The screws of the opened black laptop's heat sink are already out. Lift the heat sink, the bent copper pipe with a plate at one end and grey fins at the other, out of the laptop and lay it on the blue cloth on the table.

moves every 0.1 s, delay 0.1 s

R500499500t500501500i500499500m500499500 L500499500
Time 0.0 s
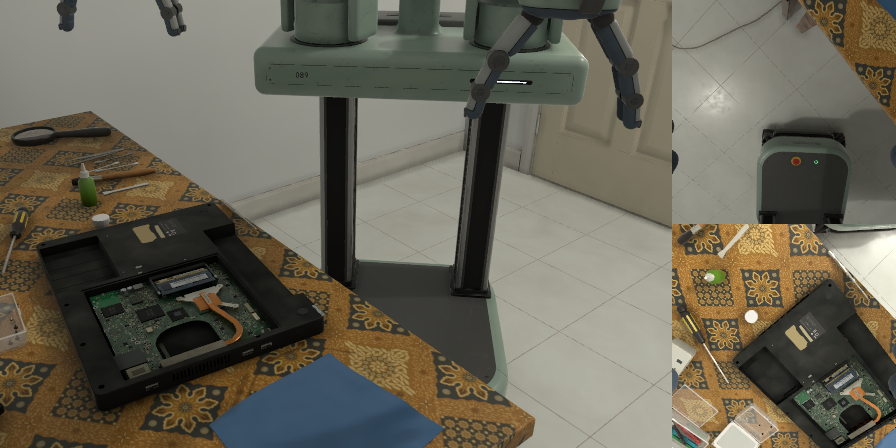C528 R429540466500600500599500489126t500425646i512574647m488574647e442490485 L553549404500600500401500511126t500575645i512426647m488426647e557495427

R503500496499505500500t500512500i500488500m500488500
R506502491497512501500
R511505482495521502500t500510499i500490499m500490499
R516508475494528502500t500507499i500490499m500490499
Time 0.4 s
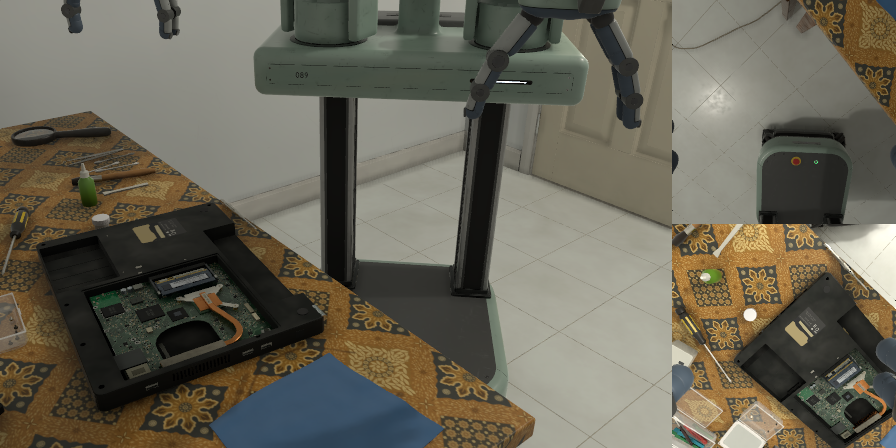C528 R431541463499600497597501477107t500437646i512561647m488561647e444490484 L553549404500600500401500511126t500575645i512426647m488426647e557495427

R520511467492533501500t500506500i500489500m500489500
R522513463491536500500t500506500i500488500m500488500
R524514460490537500500t500506500i500488500m500488500
R524515459490536499500t500507500i500488500m500488500
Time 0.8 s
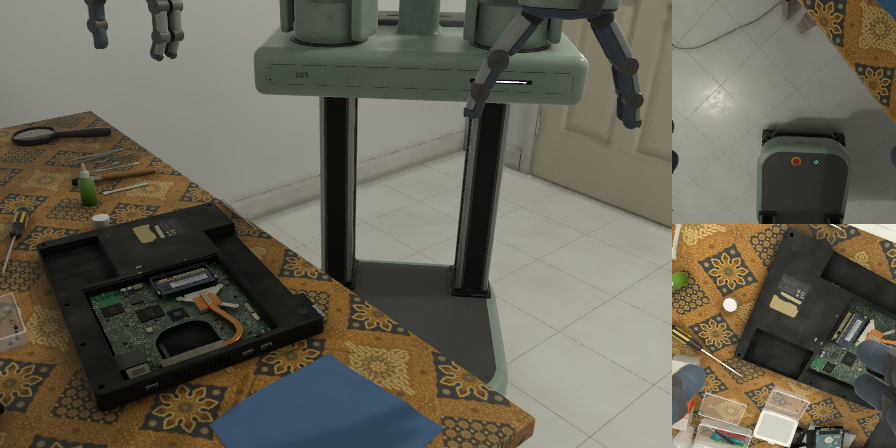C528 R438546451495599489580497440086t500445646i512548647m488548647e451494478 L553549404500600500401500511126t500575645i512426647m488426647e557495427

R525516459490536498500t500508500i500488500m500488500
R524517460489536497500t500509500i500488500m500488500
R524517460488536496500t500509500i500488500m500488500
R523518461488536496500t500509500i500495500m500495500
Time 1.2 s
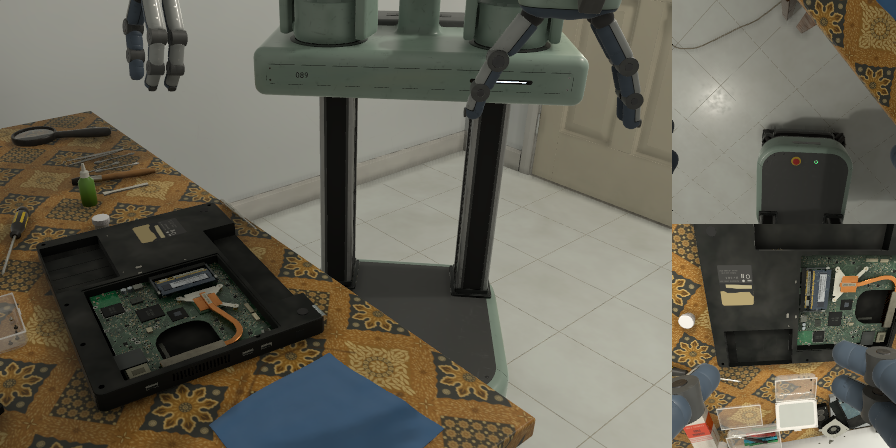C528 R445551438491598481552488415065t500453646i512536647m488536647e458498473 L553549404500600500401500511126t500575645i512426647m488426647e557495427

R523520461488535495500t500509500i500495500m500495500
R523521461488535494500t500511500i500496500m500496500
R523522461487535493500i500499500m500499500
R523524462487535492500t500511498i500490498m500490498
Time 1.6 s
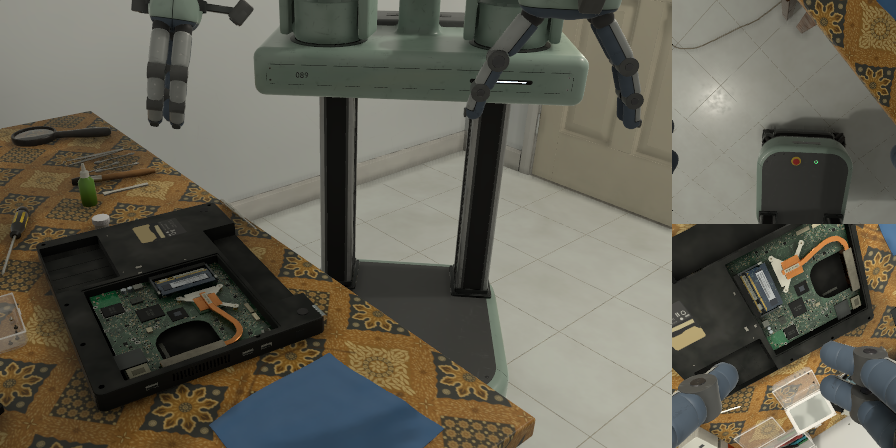C528 R453558424487595472512474404047t500465646i512529647m488529647e466505465 L553549404500600500401500511126t500575645i512426647m488426647e557495427

R522525464486534492500t500505500i500499500m500499500
R522527465486533491500t500512497i500491498m500491498
R520528467486533490500t500500501i500503501m500503501
R518529470486533489500
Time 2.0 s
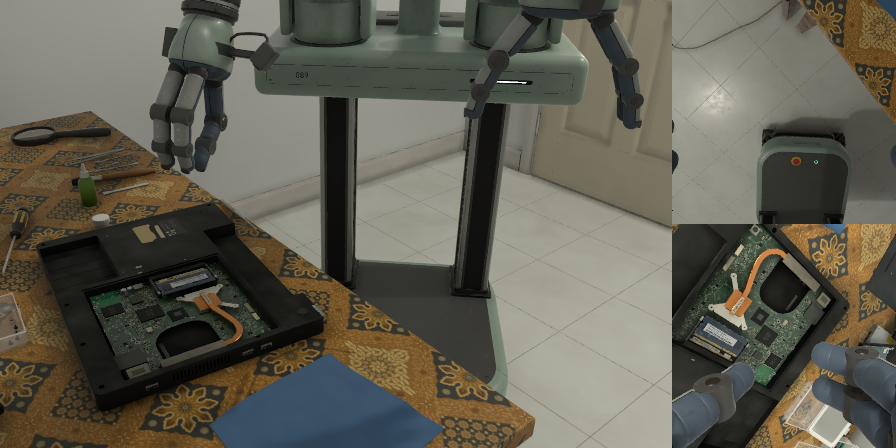C528 R461567411483592463470460413031t500475644i512523646m488523646e475514459 L553549404500600500401500511126t500575645i512426647m488426647e557495427

R516529473485533488500
R515529477484532488500
R513529481484532487500
R510529484484531486500
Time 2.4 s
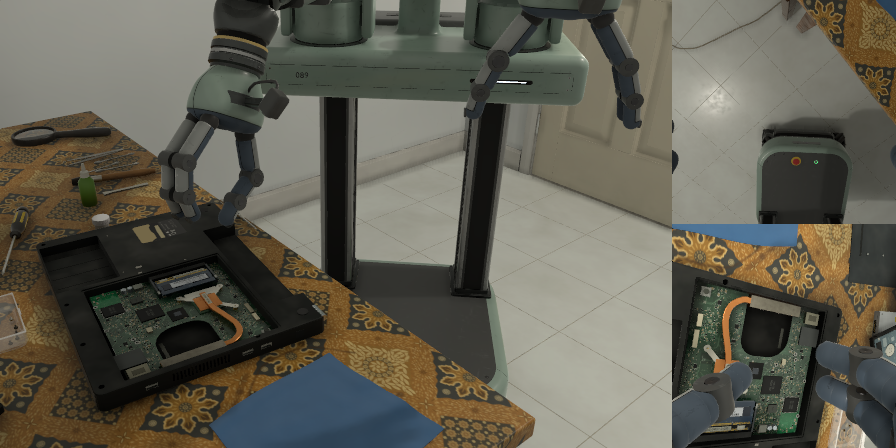C528 R466578401480587455435454440039t500472646i512527647m488527647e481525454 L553549404500600500401500511126t500575645i512426647m488426647e557495427

R508527488484531485500
R506526491484530485500
R505523494483530484500
R504522495483529484500
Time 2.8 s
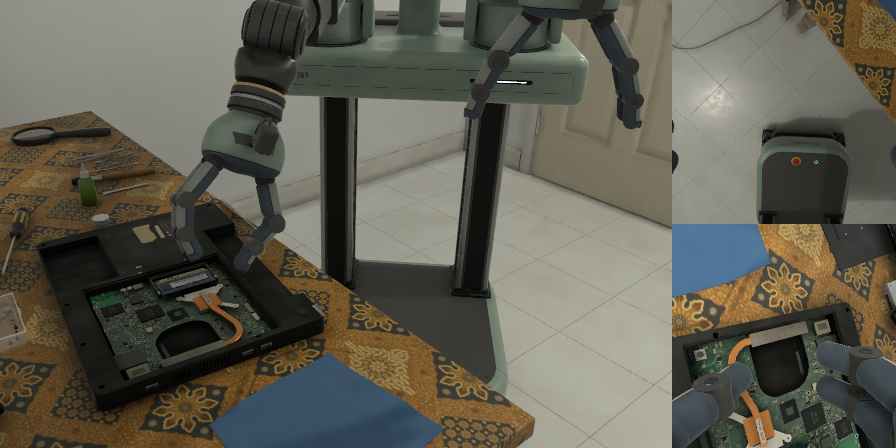C528 R469587397476582447412459477039t500472646i512528647m488528647e485536454 L553549404500600500401500511126t500575645i512426647m488426647e557495427

R503518497483528483500
R501516499485525484500
R501512500487520486500
R500509500491515490500
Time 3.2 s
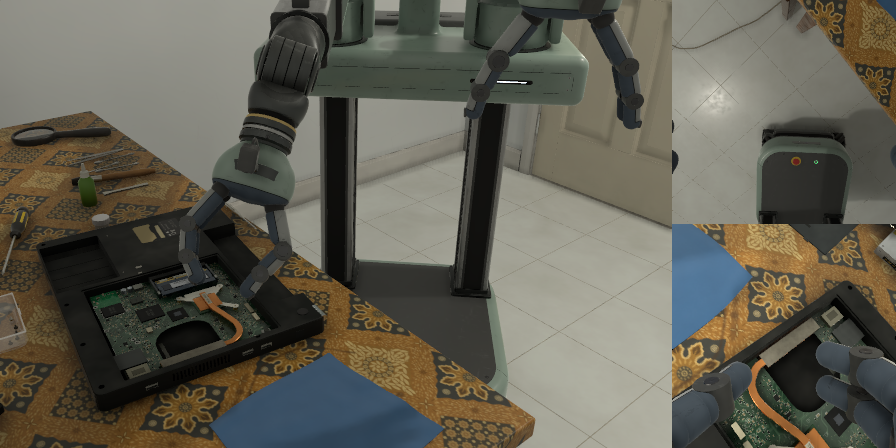C528 R470594396473576440404477514039t500472646i512528647m488528647e488545457 L553549404500600500401500511126t500575645i512426647m488426647e557495427

R500506500494509494500
R500503500
hold
hold
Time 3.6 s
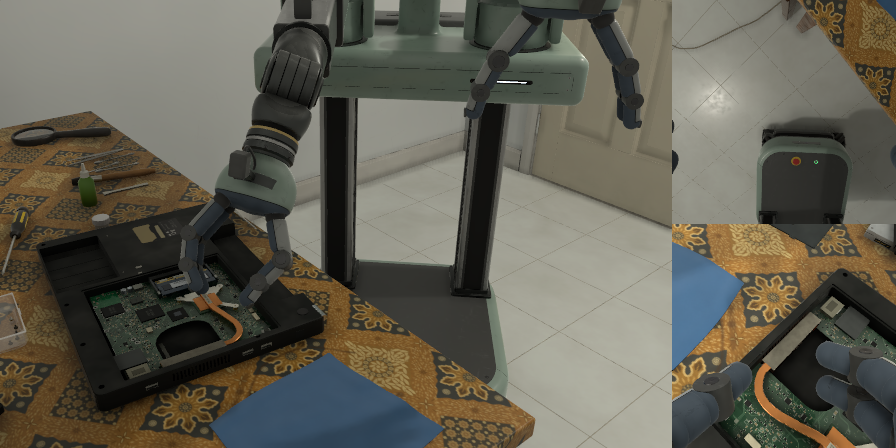C528 R470596395472573438404485526039t500472646i512528647m488528647e488548458 L553549404500600500401500511126t500575645i512426647m488426647e557495427

hold
hold
hold
R500498501
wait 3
R500500500
R500507501
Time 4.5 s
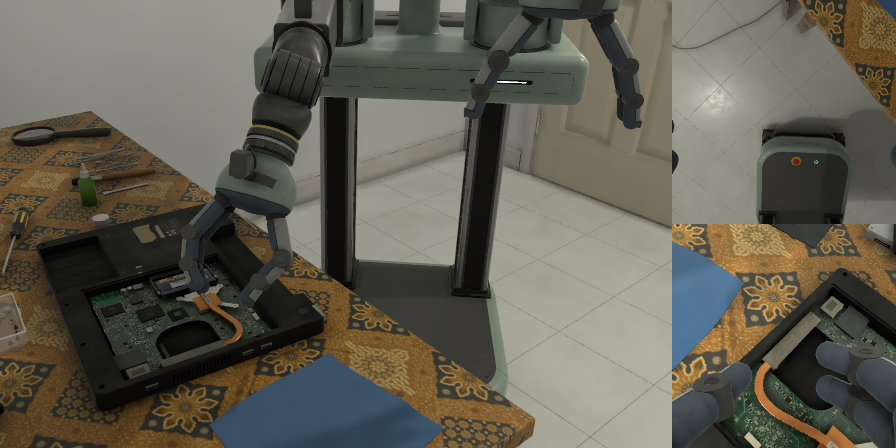C528 R470596396472573438404485525039t500472646i512528647m488528647e488548458 L553549404500600500401500511126t500575645i512426647m488426647e557495427

R501514502
R501518503
R501518502
R501512502
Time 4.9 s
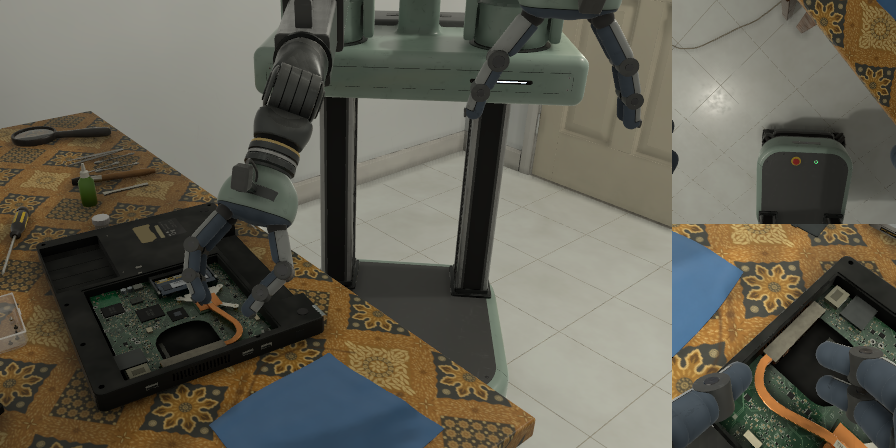C528 R470601396472573438404485525039t500472646i512528647m488528647e489551459 L553549404500600500401500511126t500575645i512426647m488426647e557495427

R500508501
R500504501
R500503500
hold
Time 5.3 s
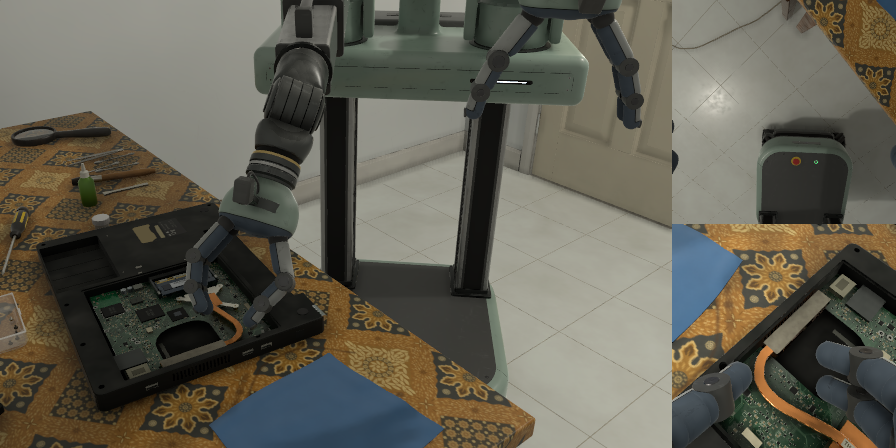C528 R470604396472573438404485525039t500472646i512528647m488528647e489555459 L553549404500600500401500511126t500575645i512426647m488426647e557495427

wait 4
R500500501
hold
hold
hold
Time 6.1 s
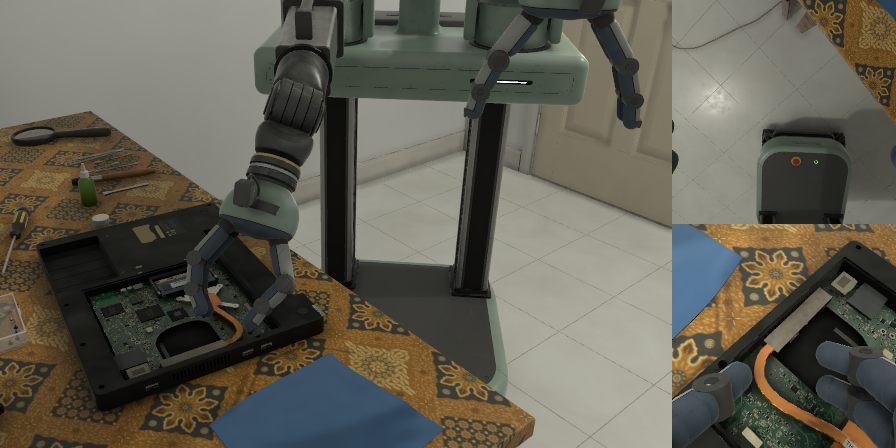C528 R470605397472573438404485525039t500472646i512528647m488528647e489555459 L553549404500600500401500511126t500575645i512426647m488426647e557495427

hold
hold
R500500500
hold
R500501500
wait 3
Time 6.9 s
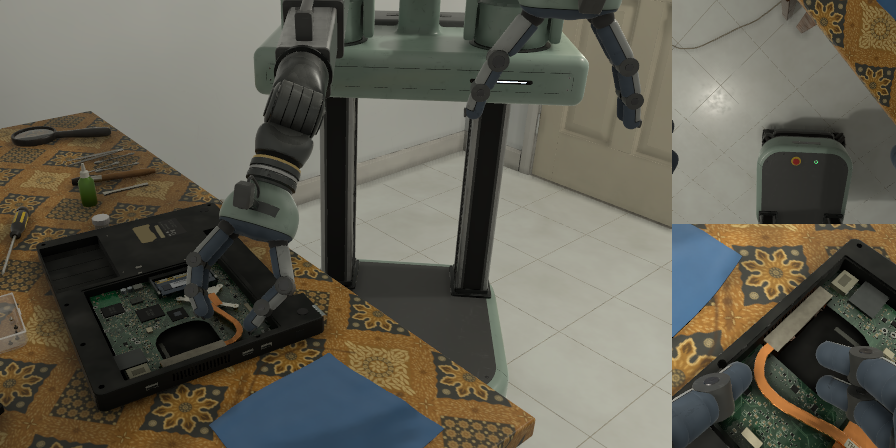C528 R470605396472573438404485525039t500472646i512528647m488528647e489556459 L553549404500600500401500511126t500575645i512426647m488426647e557495427

hold
R500500500
R500501500
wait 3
R500500500
R501501501
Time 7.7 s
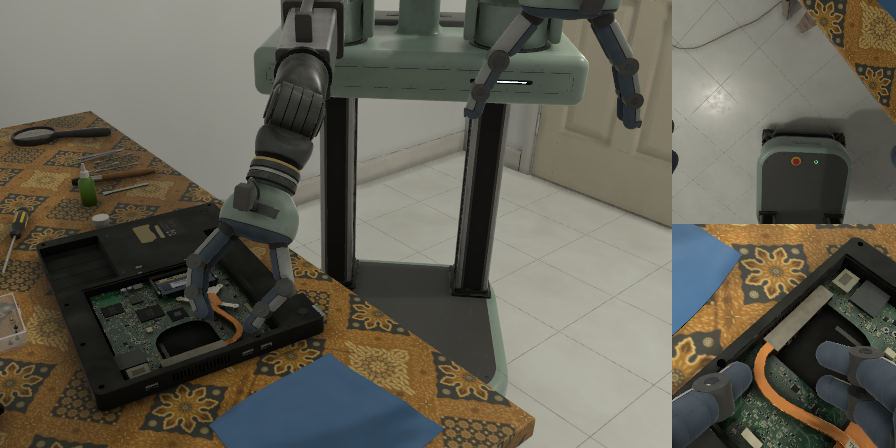C528 R470606396472573438404485525039t500472646i512528647m488528647e489556459 L553549404500600500401500511126t500575645i512426647m488426647e557495427

R501503501
R501503501
R500502500
R500501500
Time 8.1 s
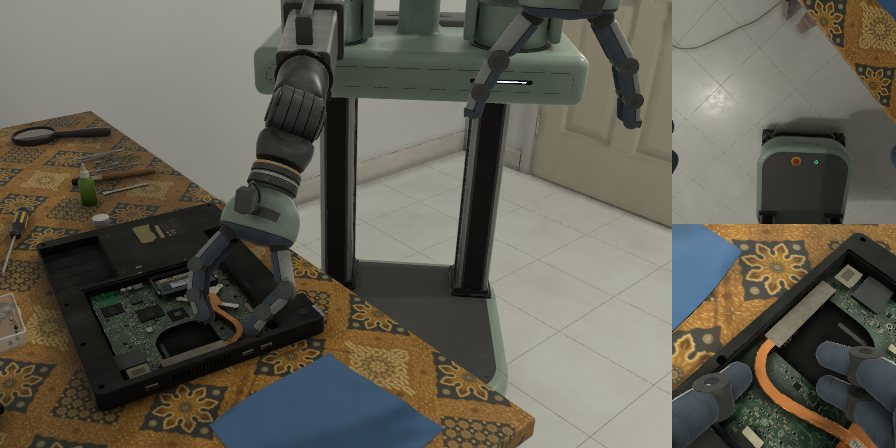C528 R470607397472573438404485525039t500472646i512528647m488528647e489557459 L553549404500600500401500511126t500575645i512426647m488426647e557495427

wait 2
R500499500
R499499501t500499500
R497498502
R496499503
R495499504
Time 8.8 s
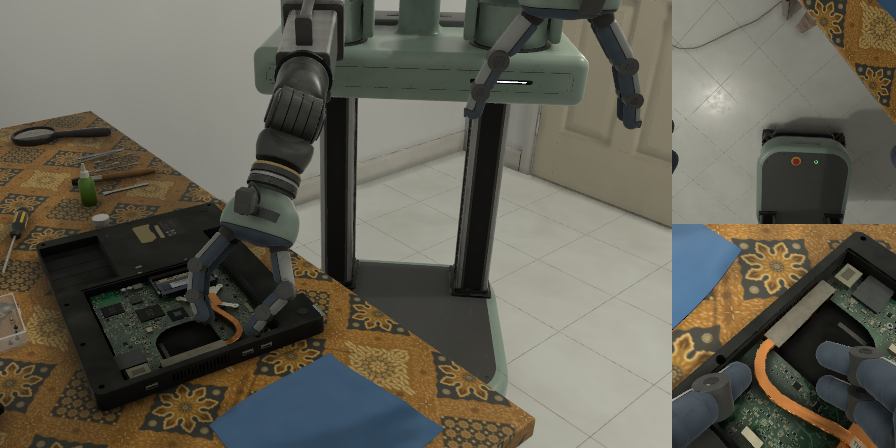C528 R470607397472573438404485525039t500471646i512528647m488528647e489557459 L553549404500600500401500511126t500575645i512426647m488426647e557495427

R495499504
R496497503
R498495502
R500492500
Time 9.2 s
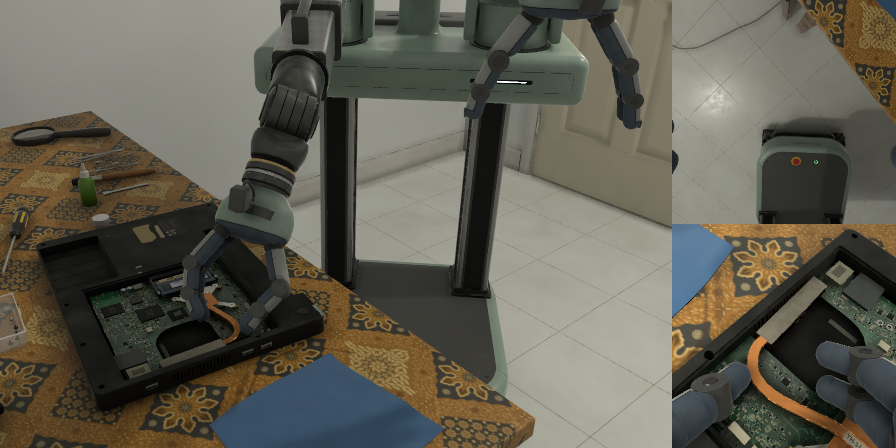C528 R468607398472573438404485525040t500471646i512528647m488528647e487557460 L553549404500600500401500511126t500575645i512426647m488426647e557495427

R501490500
R501492500
hold
R500498500
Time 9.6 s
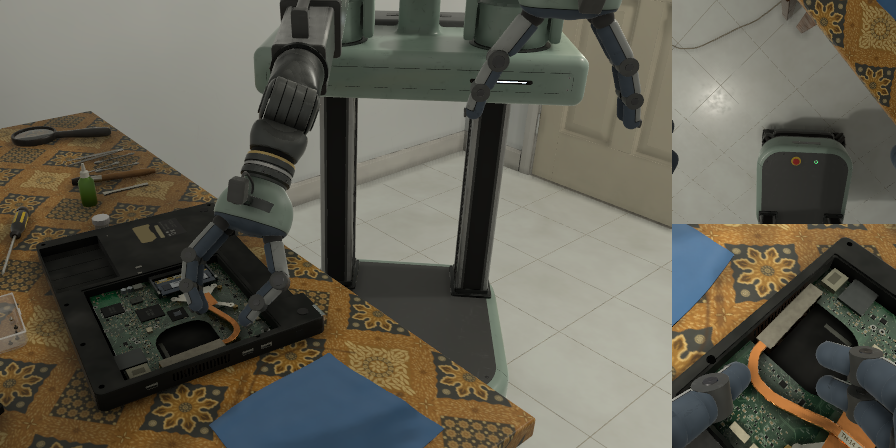C528 R468604398472573438404485525040t500471646i512528647m488528647e487555461 L553549404500600500401500511126t500575645i512426647m488426647e557495427

hold
hold
R498497496499501497500t500505500i500495500m500495500
R497496492497503495500
R495495488496506492500t500505500i500495500m500495500
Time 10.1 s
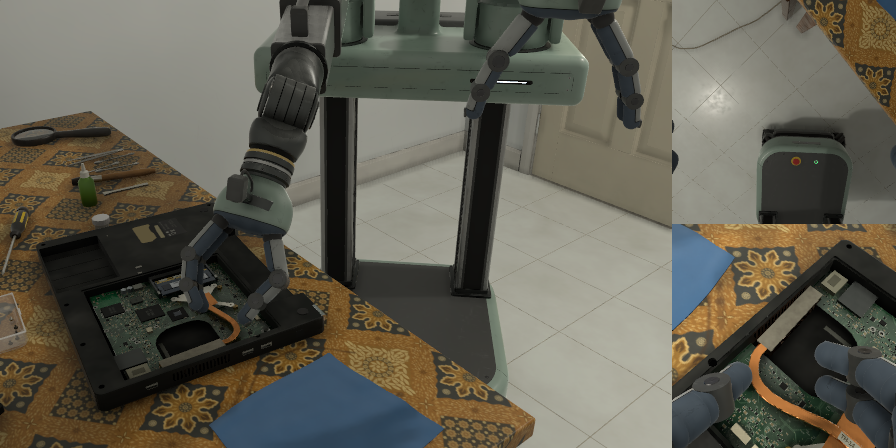C528 R468604397473573438404487526035t500473646i512526647m488526647e487555460 L553549404500600500401500511126t500575645i512426647m488426647e557495427

R496497487495507490500t500505500i500495500m500495500
R496498487495508488500t500505500i500495500m500495500
R496500489494508487500t500505500i500495500m500495500
R496500491494508488500t500505500i500495500m500495500
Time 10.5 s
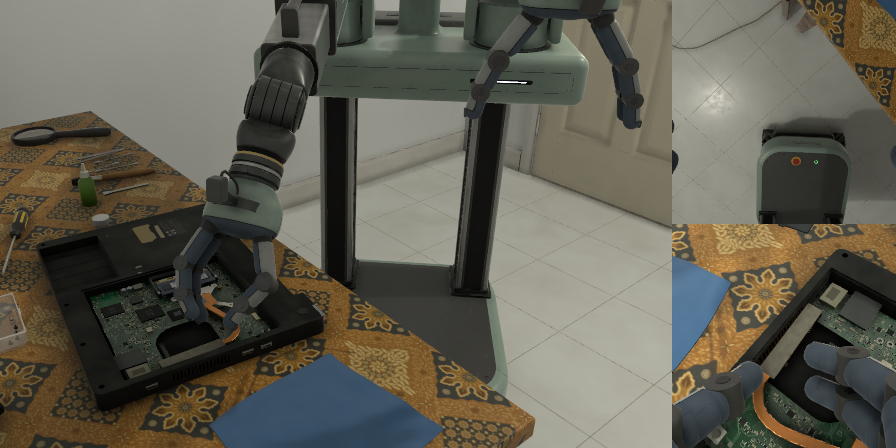C528 R467603393476573436406500534023t500479646i512520647m488520647e484554457 L553549404500600500401500511126t500575645i512426647m488426647e557495427

R496501493494508488500t500505500i500495500m500495500
R498501494495507490500t500505500i500494500m500495500
R498501496496505491500t500505500i500494500m500494500
Rt500501500i500499500m500499500
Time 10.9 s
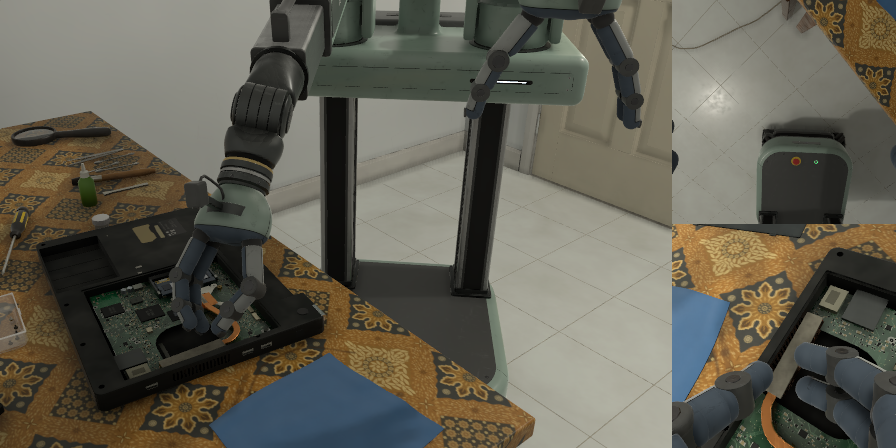C528 R466604390480572433411515542011t500485646i512514647m488514647e481555456 L553549404500600500401500511126t500575645i512426647m488426647e557495427

R499500499499502497500t500509496i500493497m500493497
Rt500501500i500499500m500499500
Rt500508497i500493498m500493498
Rt500513494i500489496m500489496
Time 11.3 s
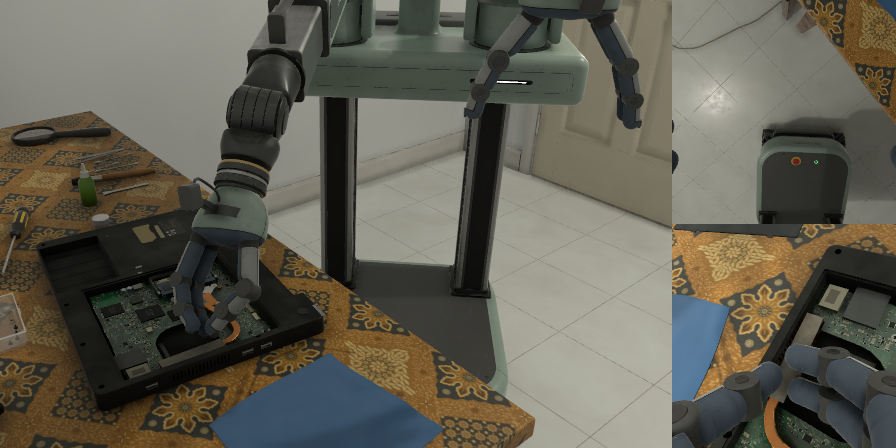C528 R465604390481571432412519544002t500490644i512509646m488510646e480556455 L553549404500600500401500511126t500575645i512426647m488426647e557495427

Rt500516492i500486494m500486494
R501503500t500494503i500504502m500504502
R501508500
R501510500
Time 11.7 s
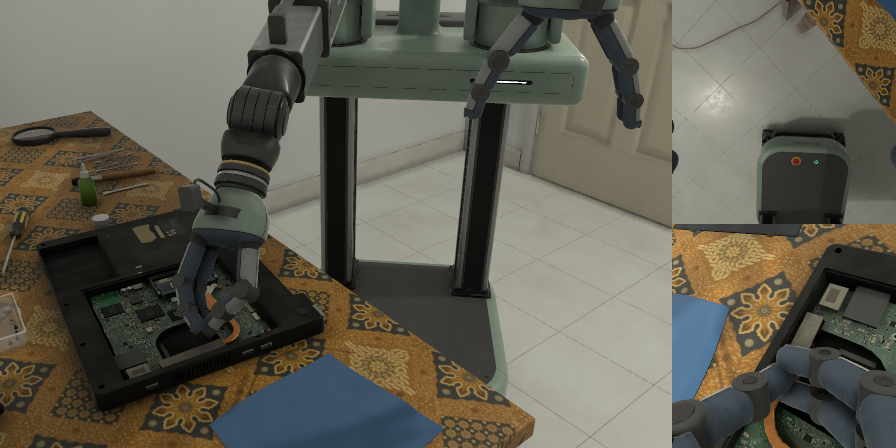C528 R466604390481571432412519544000t500495643i512505645m488505645e480556455 L553549404500600500401500511126t500575645i512426647m488426647e557495427

R500509500i500503501
hold
R500502500
hold
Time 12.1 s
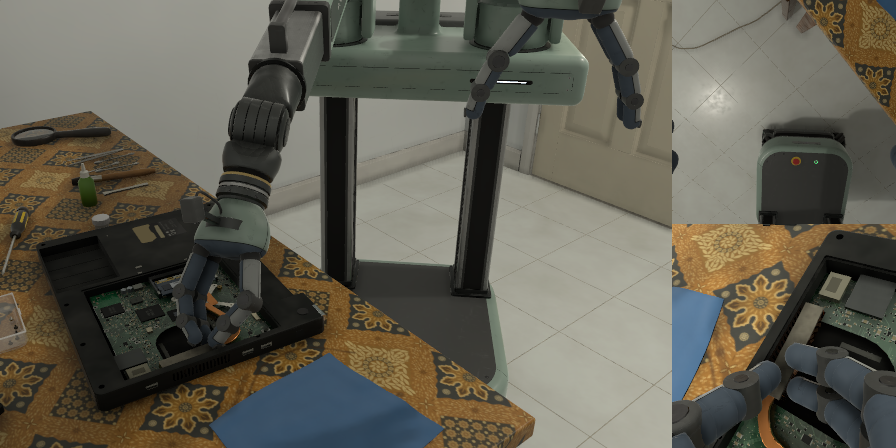C528 R466608389481571432412519544003t500489645i512509647m488509646e480559455 L553549404500600500401500511126t500575645i512426647m488426647e557495427

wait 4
R500500500t500500501
hold
hold
hold
R500499500t500505500i500495500m500495500
hold
Rt500501500i500499500m500499500
Rt500505497i500498498m500496498
